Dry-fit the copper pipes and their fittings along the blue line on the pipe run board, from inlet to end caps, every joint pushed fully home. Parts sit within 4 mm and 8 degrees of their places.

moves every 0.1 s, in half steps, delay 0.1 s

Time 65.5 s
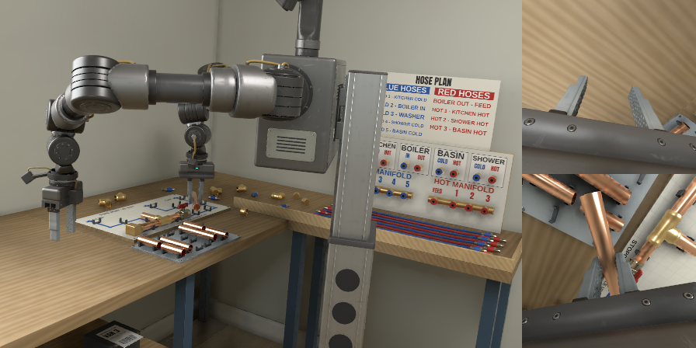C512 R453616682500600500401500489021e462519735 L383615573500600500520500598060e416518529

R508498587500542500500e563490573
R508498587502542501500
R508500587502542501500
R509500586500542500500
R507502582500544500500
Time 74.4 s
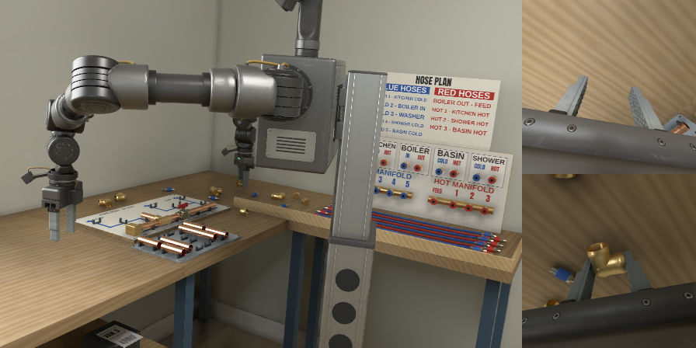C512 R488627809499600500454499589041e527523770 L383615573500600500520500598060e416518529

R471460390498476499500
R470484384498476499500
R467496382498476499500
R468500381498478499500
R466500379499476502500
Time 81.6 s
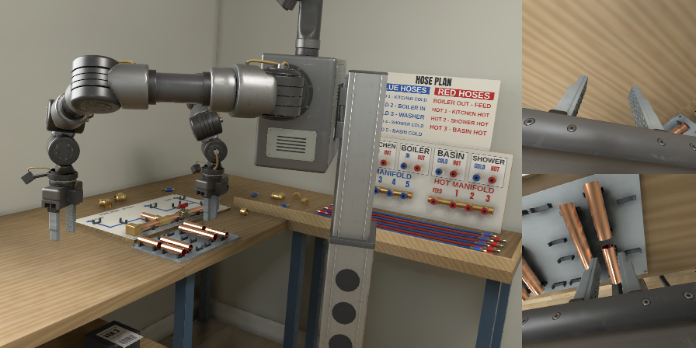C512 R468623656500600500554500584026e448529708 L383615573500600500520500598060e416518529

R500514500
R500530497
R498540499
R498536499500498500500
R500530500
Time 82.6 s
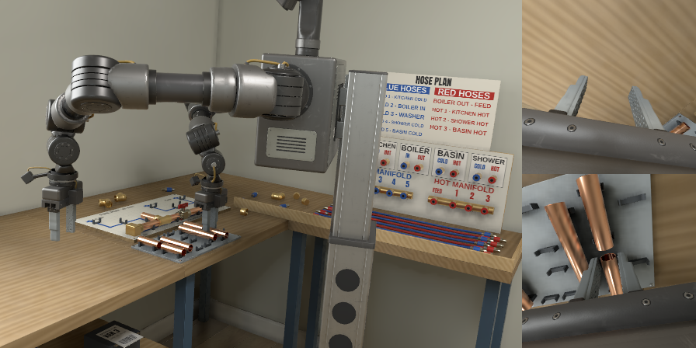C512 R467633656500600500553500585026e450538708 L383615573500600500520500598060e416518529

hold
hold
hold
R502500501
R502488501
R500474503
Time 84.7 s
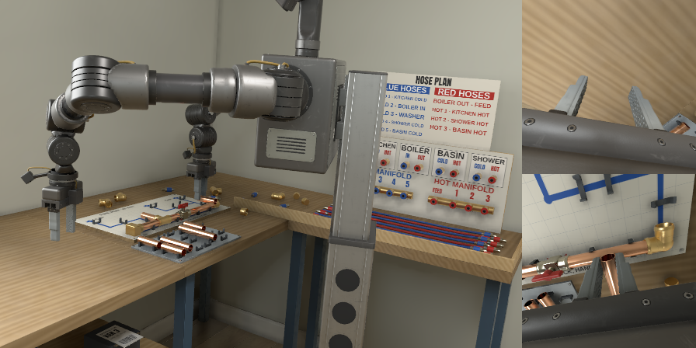C512 R452623720500600500553500585020e488521757 L383615573500600500520500598060e416518529

R471500612e538490523
R475502603e528492516
R478504588e516494509
R484506563
R489504539
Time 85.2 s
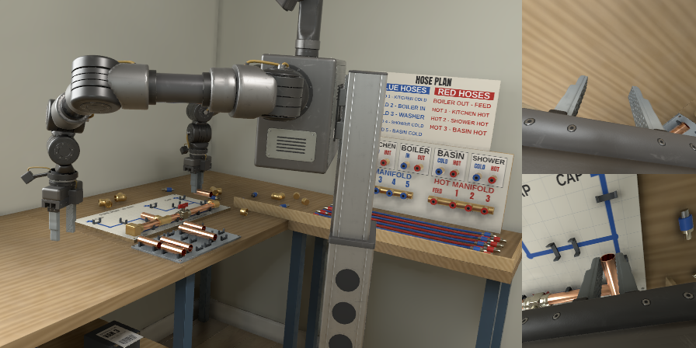C512 R447623743500600500553500585020e494519761 L383615573500600500520500598060e416518529

R495502516
hold
R500500500
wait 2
R498514499
R498526499
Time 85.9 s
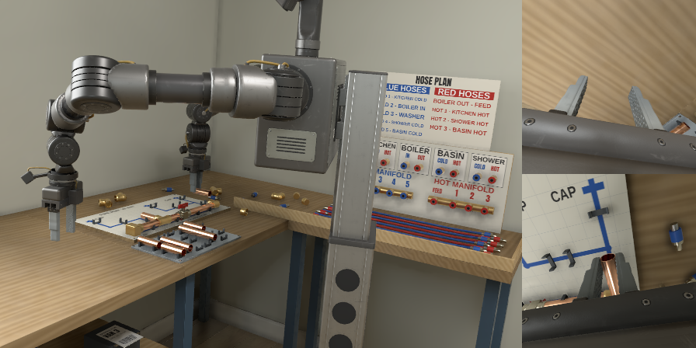C512 R446624746500600500553500585020e494520761 L383615573500600500520500598060e416518529

R498534499
R498532499
R501526498
R503516500
R507506497
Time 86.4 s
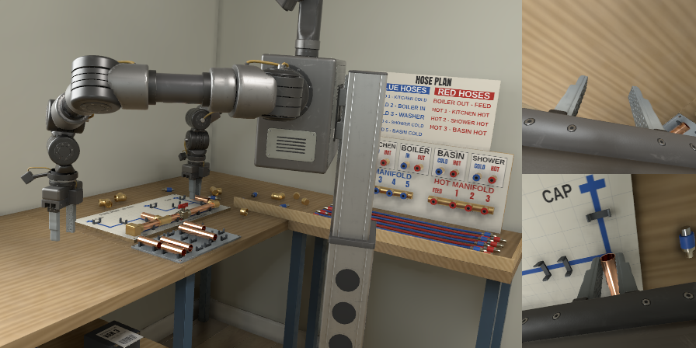C512 R446631745500600500553500585020e492524760 L383615573500600500520500598060e416518529

R509502494
R513500492
R514500491
R514500491
R513500492
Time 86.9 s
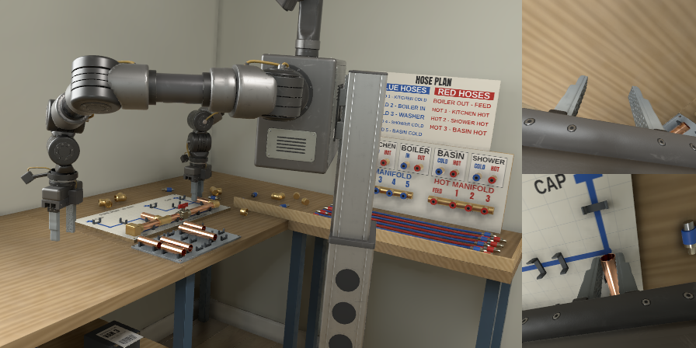C512 R448632744500600500553500585020e494524760 L383615573500600500520500598060e416518529

R509500494
R508500496
hold
hold
hold
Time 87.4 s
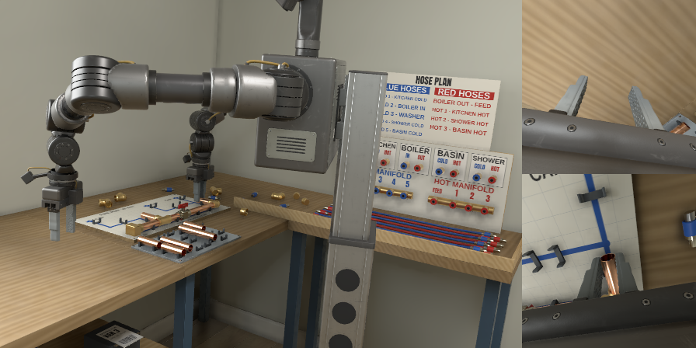C512 R450632743500600500553500585020e495524761 L383615573500600500520500598060e416518529

R500500500500500500510
hold
hold
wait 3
R500492500
R500482500
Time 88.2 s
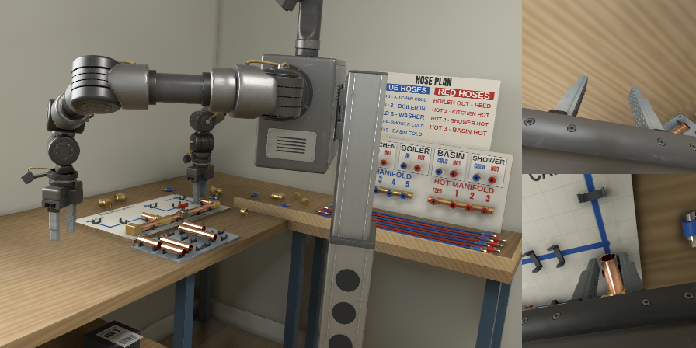C512 R450632743500600500553500585030e495524761 L383615573500600500520500598060e416518529

R500466503500504500500
R503454510500508500500
R507456527500516500526
R512472548498526499500
R517490572498534499500e534488515
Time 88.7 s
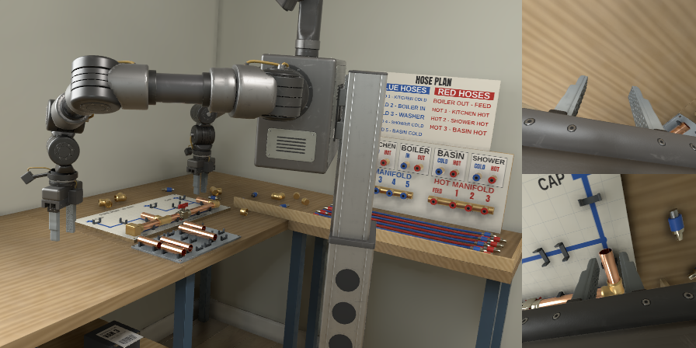C512 R451623746500600500559500581030e500520764 L383615573500600500520500598060e416518529

R520498591500538500500
R524500604500538500500
R526500608500538500500
R526500608500538500500
R525500609502538501500
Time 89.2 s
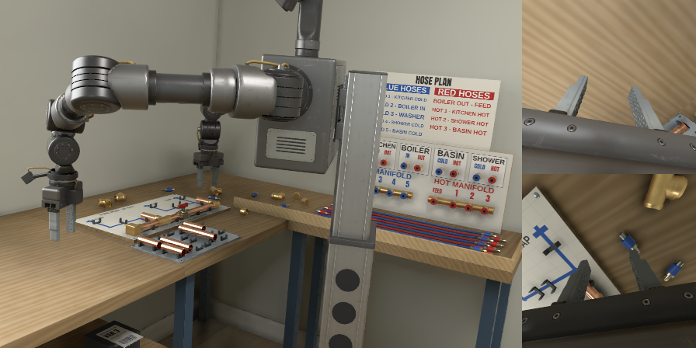C512 R457623769500600499581500558056e509520767 L383615573500600500520500598060e416518529

R525504602502538501500
R521510587501536498500
R515512568501532498500
R509510546500526500500
R504506525502516501500
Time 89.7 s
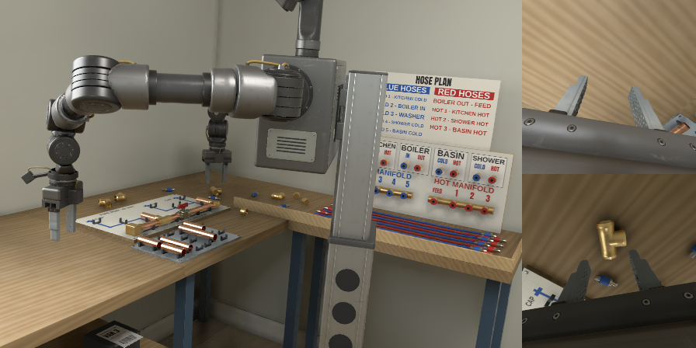C512 R462625791500600499595500532056e509523767 L383615573500600500520500598060e416518529

hold
hold
hold
hold
R500516500
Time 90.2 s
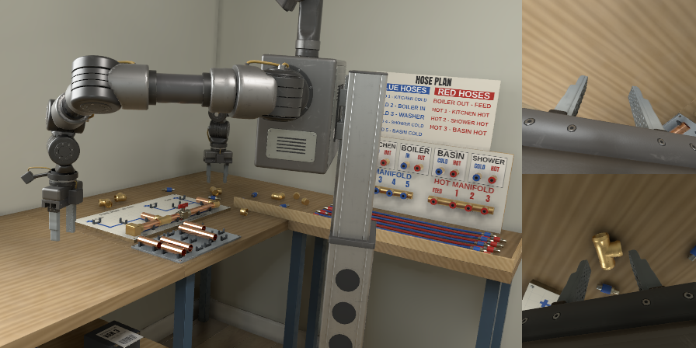C512 R462625793500600500596500527056e509524767 L383615573500600500520500598060e416518529

R500532500
R501546498
R500548500
R500540500
R500528500
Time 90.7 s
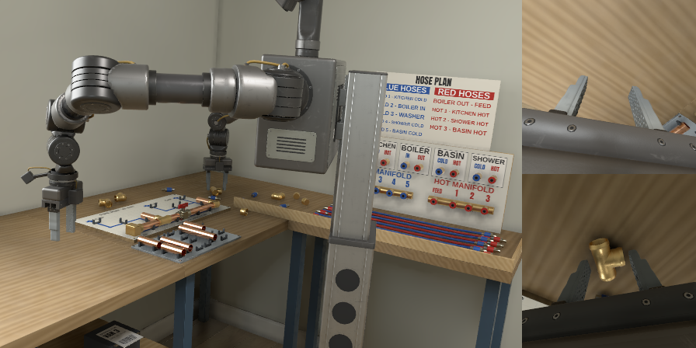C512 R463635793500600500596500527056e506530765 L383615573500600500520500598060e416518529

R498514499
R500506500
R500502500
hold
R501500498500500500460
R500500500500500500460
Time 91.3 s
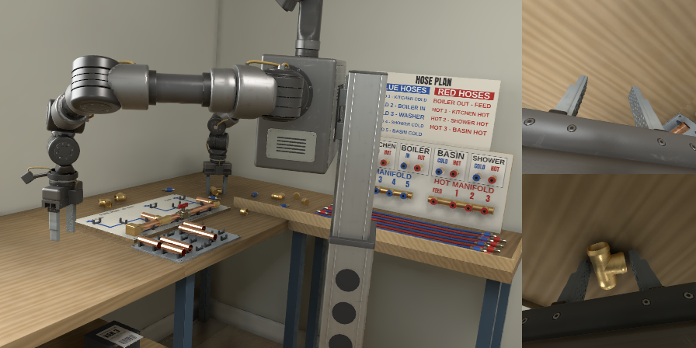C512 R462637793500600500596500527056e505531764 L383615573500600500520500598060e416518529

R500498500500500500460
R500500500500500500460
R500500500500500500460
hold
R501496498
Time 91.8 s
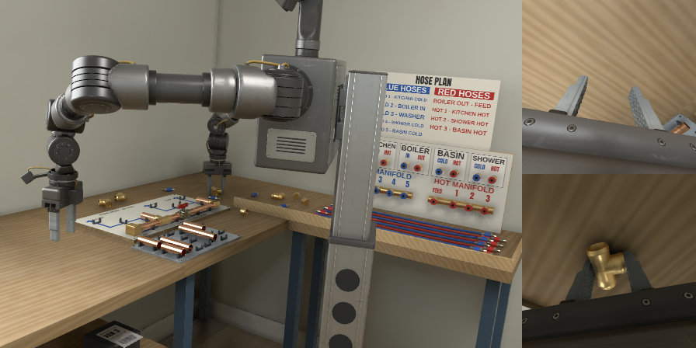C512 R462637793500600500596500527041e505531764 L383615573500600500520500598060e416518529

R499484494500508500500
R495468489500516500500e508474506
R490446480500528500500
R485430469500536500500
R484442461500542500500
